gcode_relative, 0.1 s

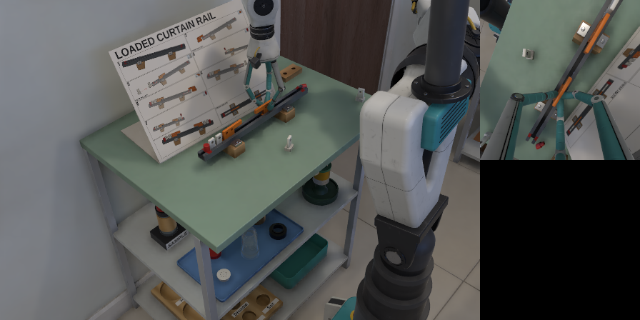R 504 -178 63, -6 1 -100, 99 -9 -6, 3, tips 0 -11 199, 4 4 198, -5 4 198. Camera -194 716 864, 50 -56 -66, -77 -64 -4

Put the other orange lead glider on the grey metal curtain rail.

G91 G1 X0.0 Y0.0 Z0.0 A0.0 B0.0 C0.0 S2.1
